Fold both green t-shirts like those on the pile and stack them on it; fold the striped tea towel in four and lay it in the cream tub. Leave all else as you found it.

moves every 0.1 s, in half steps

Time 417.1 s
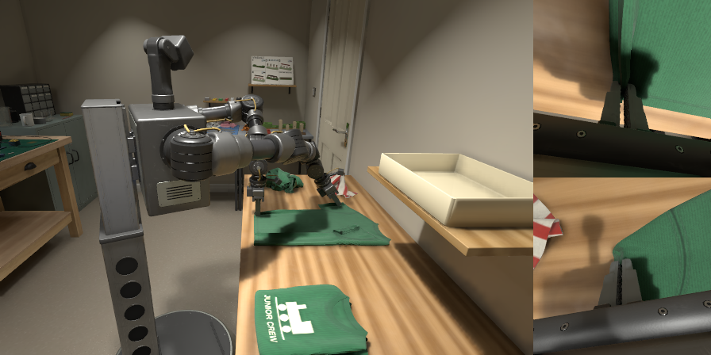C519 R586636550559580510516501401003e523556492 L495637524500600500505500400007e486536575

R502508496
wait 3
R503492488500502502500 L502500496
R501474480502504504500e532472470 L502494494
R501458474504506504500e542462458 L502488492498500502500
R500452472506506504500e540458458 L502486492500500502495
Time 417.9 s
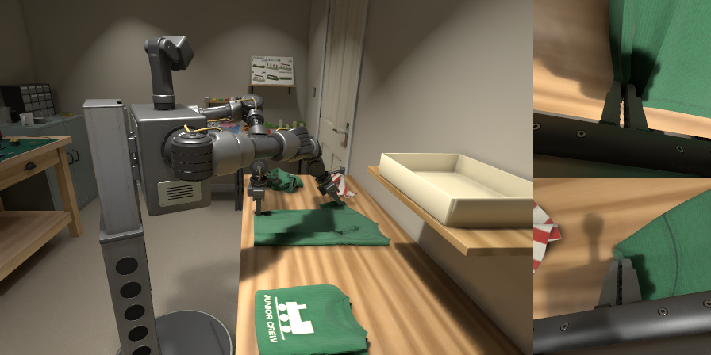C519 R586633548558581510514501401003e527552487 L495637523500600500504500400006e486535574

R498458470506504502500 L500486494
R498464468504504502500 L500488494
R500472466506504504500 L502488492502500500500
R502474464506504504500 L503490490504500500500
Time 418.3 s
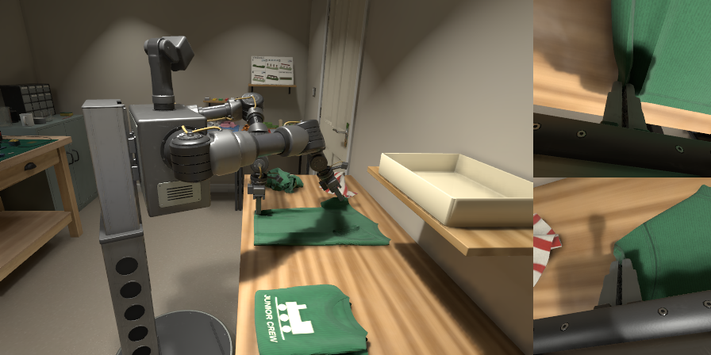C519 R585626543557582511512505401003e534545479 L495634522500600500505500400003e486533573

R500476460506504504500 L501490490506500500500
R500476456506504504500 L501490490506500500500
R501476454506504504500 L501490490506500500500
R501480452506504504500 L501492488506500500500
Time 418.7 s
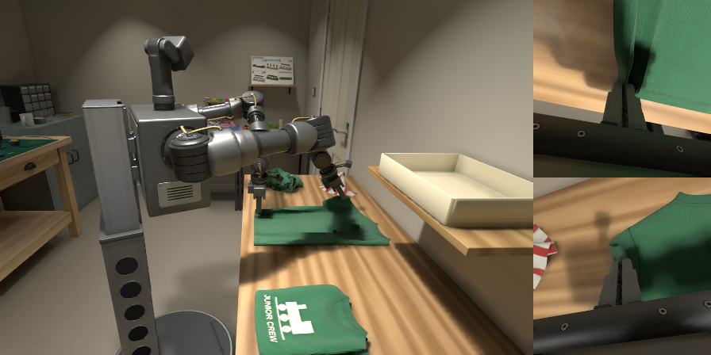C519 R586620534555583513508510401003e540540469 L496632520499600504505504400003e487531569

R501484450506504504500 L501492488506500500500
R501484450508504504500 L501494488506500500500
R501488450508504504500 L501494488506500500500
R501492450508504504500 L501496488506500500500
